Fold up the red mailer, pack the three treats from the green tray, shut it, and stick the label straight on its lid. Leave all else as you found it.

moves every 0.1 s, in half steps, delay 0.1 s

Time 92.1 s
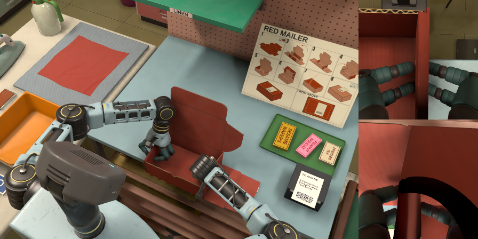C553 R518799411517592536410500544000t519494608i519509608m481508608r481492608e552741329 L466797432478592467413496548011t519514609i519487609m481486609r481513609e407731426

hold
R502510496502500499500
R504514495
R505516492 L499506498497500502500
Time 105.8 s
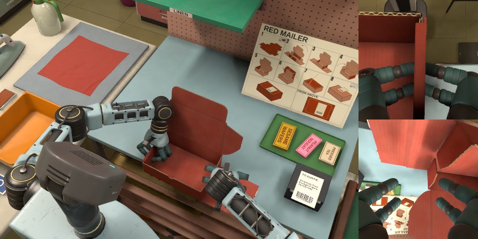C553 R529771395516577561403500526059t519462620i519538620m481538620r481462620e562726298 L464797430478590462414500550003t519510607i519491607m481491607r481510608e406732426

R539510473526476500500
R526506481517482501500
hold
hold
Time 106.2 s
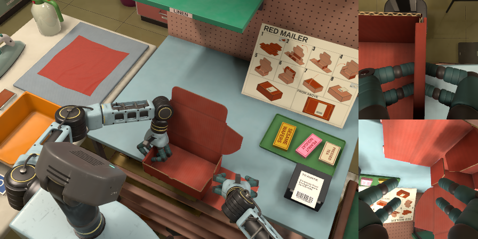C553 R534772391509569572401497515059t519462620i519538620m481538620r481462620e561720284 L464797430478590462414500550003t519510607i519491607m481491607r481510608e406732426

hold
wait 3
R499502503
hold
hold
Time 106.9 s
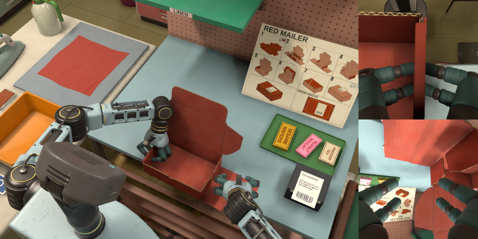C553 R534772391508569572401497514059t519462620i519538620m481538620r481462620e561720284 L464797430478590462414500550003t519510607i519491607m481491607r481510608e406732426

R501500502
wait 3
R511506491503500498500
R524512478505502497500
R544524460508502495500
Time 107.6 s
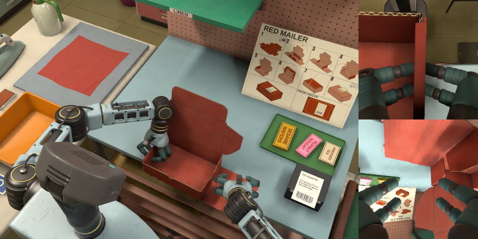C553 R535772391509568572401498514059t519462620i519538620m481538620r481462620e560720282 L464797430478590462414500550003t519510607i519491607m481491607r481510608e406732426

R557532447510504494500
R565538438510504494500
R567540434508506495500
R566540432507510496500
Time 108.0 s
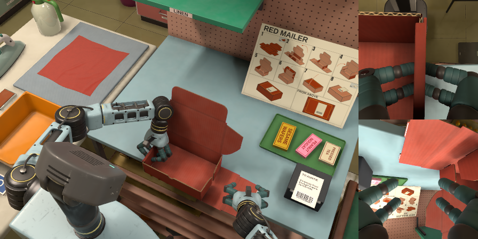C553 R545777383512564576401500516059t519462620i519538620m481538620r481462620e556713272 L464797430478590462414500550003t519510607i519491607m481491607r481510608e406732426

R564542433505514497500
R561546432503518498500
R556552436504520500500
R543564449504522500500
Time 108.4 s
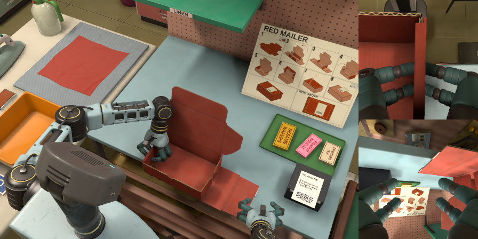C553 R555784372519561577403501524059t519462620i519538620m481538620r481462620e553709266 L464797430478590462414500550003t519510607i519491607m481491607r481510608e406732426

R526574467503522501500
R511582484502520499500
R501584494500518500500
R494584499500516500500
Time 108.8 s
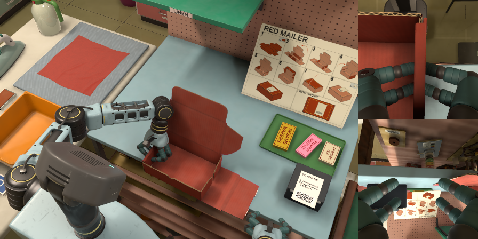C553 R560796366528560575406500535059t519462620i519538620m481538620r481462620e555714269 L464797430478590462414500550003t519510607i519491607m481491607r481510608e406732426

R492584503500516500500
R489582505499514498500
R482578509497512499500
R466556521
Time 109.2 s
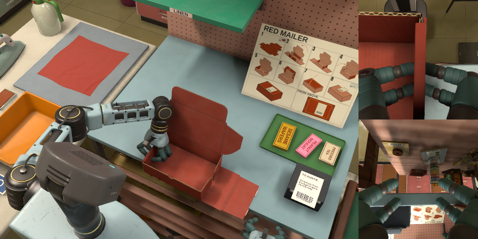C553 R559810366535559573410500543059t519462620i519538620m481538620r481462620e558723278 L464797430478590462414500550003t519510607i519491607m481491607r481510608e406732426

R450532534e510542553
R444512538500500500500e508532550
R450498537500496500500
R464474525500494500500
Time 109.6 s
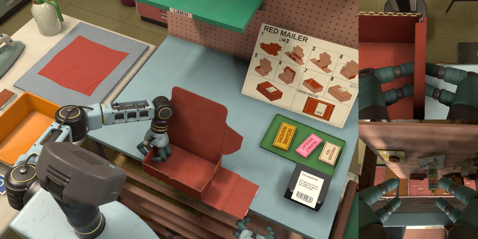C553 R552816371536560572411500545059t519462620i519538620m481538620r481462620e560729286 L464797430478590462414500550003t519510607i519491607m481491607r481510608e406732426

R477446517498490501500
R490418514500484500500
R497404514500474500500
R504410517502464499500
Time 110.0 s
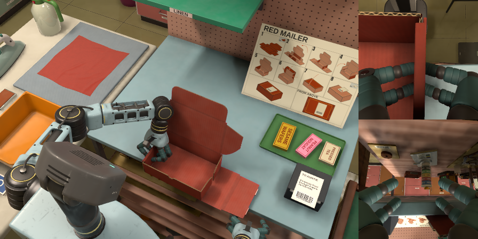C553 R548807374531560573408500539059t519462620i519538620m481538620r481463620e559724281 L464797430478590462414500550003t519510607i519491607m481491607r481510608e406732426

R505420523504458500500m500501500r500499500
R500426526500456500500
R489418531496460500500
R471408540489468502500
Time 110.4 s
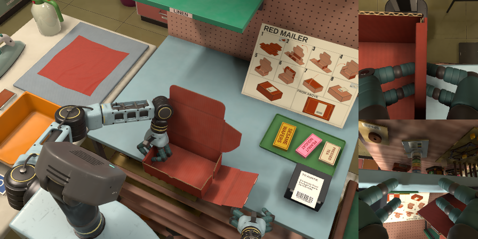C553 R549794377515560578402501518059t519462620i519538620m481538620r481462620e557717273 L464797430478590462413500550003t519510607i519491607m481491607r481510608e406732426

R452406547483476504500
R432416550474482504500m500500501
R422426552466488503500
R417440548460494504500
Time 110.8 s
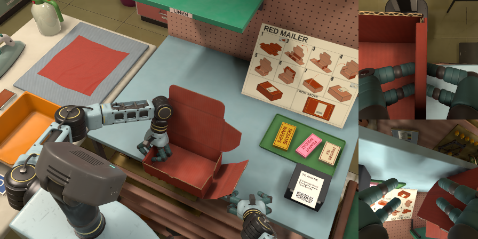C553 R541779384504568574400501505059t519462620i519538620m481538620r481462620e558716277 L464797430478590462413501550003t519510607i519491607m481491607r481510608e406732426

R422452545456502505500
R429466541453512504500e530514640
R437476538453518504500e518508652
R438486537454522503500m500500499e507508652
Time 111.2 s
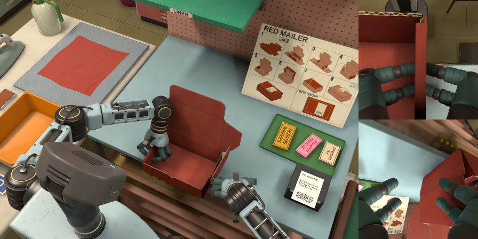C553 R529772391503583556400499506059t519462620i519538620m481538621r481462620e563719297 L465797430478590462413500550003t519510607i519491607m481491607r481510608e406732426

R443494537457526504500e493504649
R445498537461530506500e483508637
R452502536464534506500e474504626
R461508532468536509500e471506604
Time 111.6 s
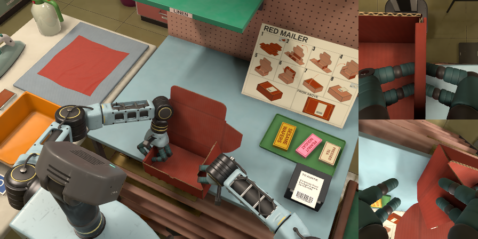C553 R520771397507594534402500521059t519462620i519538620m481537620r481462620e562720320 L465797430478590462413500550003t519510607i519491607m481491607r481510608e406732426

R467516530469536510500
R469530529471538511500m500503501
R469542529473538510500m500503501
R469558527476532511500i500505501
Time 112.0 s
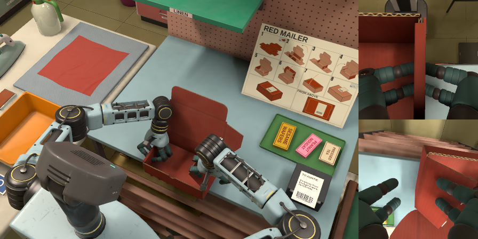C553 R515774401506599515409499540055t519462620i519534619m481538620r481462620e557722333 L465797430478590462413500550003t519510606i519491607m481491607r481510608e406732426

R473572524479522511500i500506502m500501500
R480578517480512510500i500507502m500499500
R489576512484504508500i500506502m500499500
R494554506
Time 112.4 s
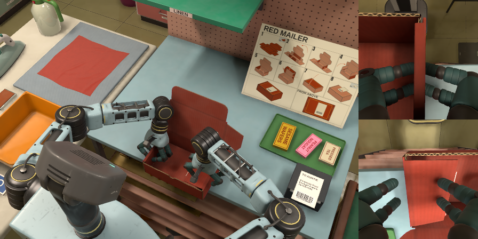C553 R511785404501600502414500551060t519462620i519539620m481539620r481462620e552727340 L465797430478590462413500550003t519510606i519491607m481491607r481510608e406732426

Ri500502500
R498512501i500498499
R500504500500500500500
hold
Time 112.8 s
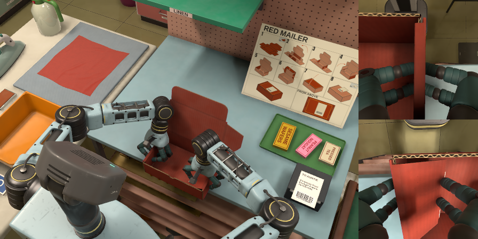C553 R510790405499600499414500551061t519462620i519540620m481538620r481462620e551729341 L465797430478590462413500550003t519510606i519491607m481491607r481510608e406732426

R500502500i500498500
R500506500497500502500t500508494i500491494r500508494
R506510501490498506500
R507516500480496510500t500507494i500492494r500508494
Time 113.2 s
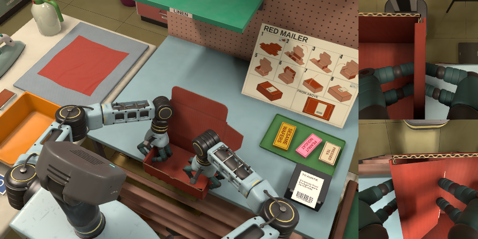C553 R510790404498600497414500551049t519468616i519533617m481538620r481467616e551729341 L465797430478590462413500550003t519510606i519491607m481491607r481510608e406732426

R508518497474496514500t500498501i500494495r500505495
R507518496470498517500r500504496
R507518496469500518500i500497497r500503497
R507516496469500518500t500499501i500497498r500499501
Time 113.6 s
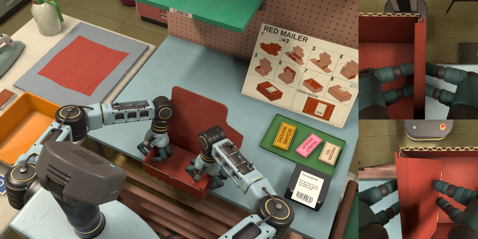C553 R512793404489598482413500550044t519467616i519527612m481538620r481473611e548731344 L465797430478590462413500550003t519510606i519491607m481491607r481510608e406732426

R507516496470500517500i500497498
R507514496474500514500i500497498
R507512496475500513500i500497499
R505508497480500510500i500500499m500499500r500501500
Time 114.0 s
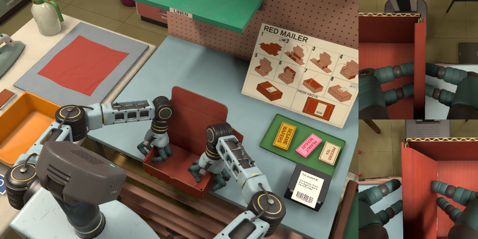C553 R513795403481592467413500550042t519467617i519525610m481539620r481471613e543733348 L465797430478590462413500550003t519510606i519491607m481491607r481510608e406732426

R505504497485500507500t500504499i500496499m500492499r500506498
R505502497493500507500i500496499
R505502497501500509500t500505498i500495498m500491498r500506497
R505500497505500511500t500504498m500492497e511498488
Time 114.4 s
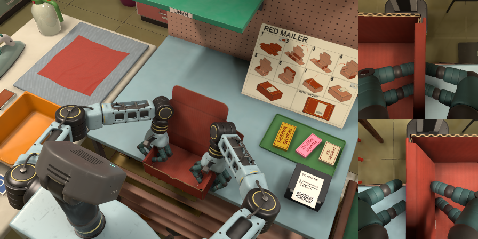C553 R513796402476589462413498550036t519470616i519523609m481534620r481476611e542734349 L465797430478590462413500550003t519510606i519491607m481491607r481510608e406732426

R505500497509500513500t500503498i500497498m500494497
R503500498510500515500t500505496i500495497m500492495r500502498
R502500499510500515500t500504496i500494497m500492495r500503498
R500500500510500515500t500504497i500493497m500492495r500503498
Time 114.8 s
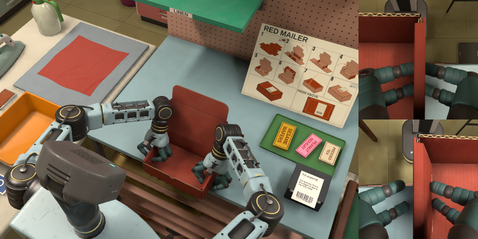C553 R513796402469589466414489549029t519476612i519521608m481527615r481479609e544734347 L465797430478590462413500550003t519510606i519491607m481491607r481510608e406732426

R501498502509500513500t500503497i500492497m500492494r500504497
Rt500505495i500488496m500491492r500507496 L494512499
Rt500505496i500488496m500492493r500507497
R503500498498500497500t500506497i500487495m500492493r500508497
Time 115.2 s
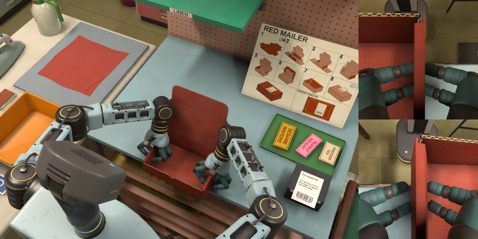C553 R513796402464588469415483549020t519481607i519517609m481520609r481483607e545735345 L465797430478590462413500550003t519510606i519491607m481491607r481510608e406732426

R503502498491500487500i500487493r500508496
R505504497487500475500i500487493m500493495r500509496
R505504497482500469500t500502498i500487492m500493495r500509495
R505504497485500472500m500492495r500510495
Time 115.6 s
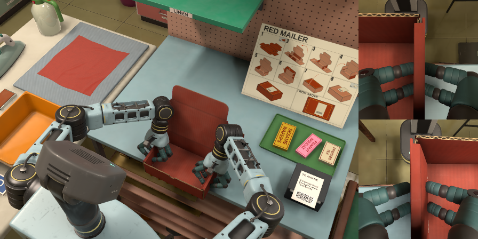C553 R513796402473589463414495550015t519483607i519515608m481519608r481483608e543734348 L465797430478590462413500550003t519510606i519491607m481491607r481510608e406732426

R505504497490500480500t500503497i500487493m500492495r500511493
Rt500504497
Rt500505496m500491495r500512491
Rt500506496i500487493
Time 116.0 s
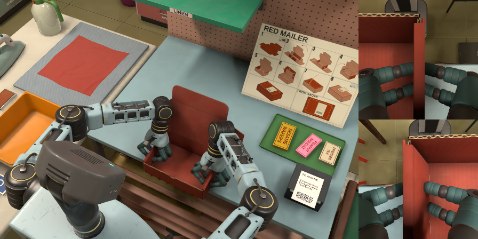C553 R513796402480589459413503550015t519482607i519514607m481519607r481484608e541733351 L465797430478590462413500550003t519510606i519491607m481491607r481510608e406732426

Rm500490495r500513490
R505504497500500500500t500507495i500486492m500489494r500514489
R503504501504500507500
R500504504509498513500i500485491r500515488
R500502504513498520500t500507494m500488493r500515487
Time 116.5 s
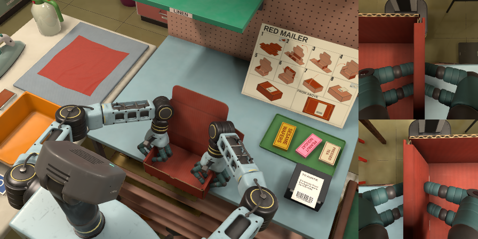C553 R513796402478589460413501550015t519483607i519514607m481519607r481484608e541733350 L465797430478590462413500550003t519510606i519491607m481491607r481510608e406732426

R498502504515498524500t500507494i500484490
R498502504515500524500t500507494r500516487
R497502502514500522500i500486491m500492495
R495502503510498515500m500495498
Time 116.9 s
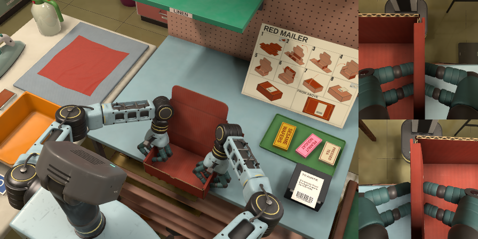C553 R513796402467588467414487550009t519486606i519511607m481513605r481485606e544735346 L465797430478590462413500550003t519510606i519491607m481491607r481510608e406732426

Rm500497499
Rm500498500
hold
R497502502496496490500
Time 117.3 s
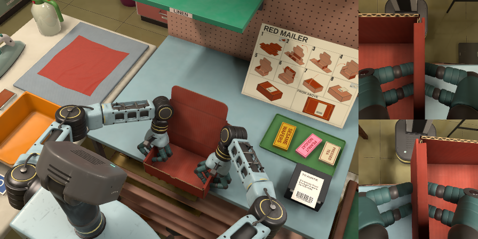C553 R513796403463588469415482550007t519487606i519511607m481511605r481486606e545736345 L465797430478590462413500549003t519510606i519491607m481491607r481510608e406732426

R497502502489496479500
R497502502482496469500e473480539
R496500500480498465500
R496500500486498474500
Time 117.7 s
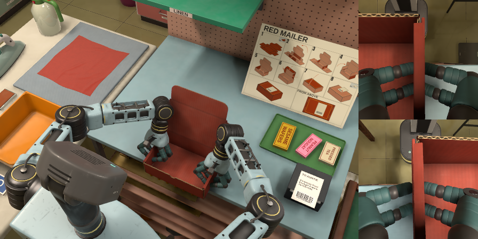C553 R514796402473589463414494550007t519486606i519509606m481512605r481487606e542733350 L465797430478590462413500549003t519510606i519491607m481491607r481510608e406732426

R496500500492496484500t500505494i500489493
Rm500498500
Ri500491494
Rt500506493m500499500
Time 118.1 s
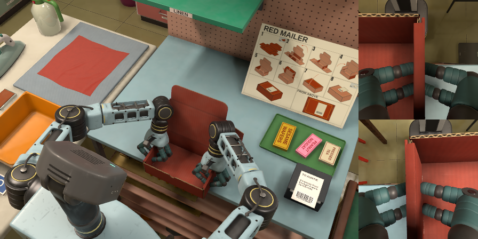C553 R514796402481589459413505550006t519485606i519508606m481512605r481487607e540732352 L465797430478590462413500549003t519510606i519491607m481491607r481510608e406732426

hold
R497500502503498505500r500513487
R498500504509496518500
R499500506515496528500i500491495m500499501
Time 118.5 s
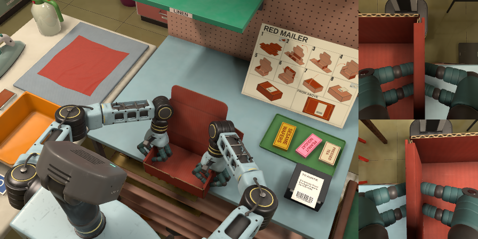C553 R514796402479589460413502550006t519486606i519508606m481512605r481487607e541733351 L464797430478590462413500549003t519510606i519491607m481491607r481510608e406732426

R500500504518496531500
R499500503517498530500i500490494
R497500502514498526500i500489492
R497500502512498519500i500488491r500513487
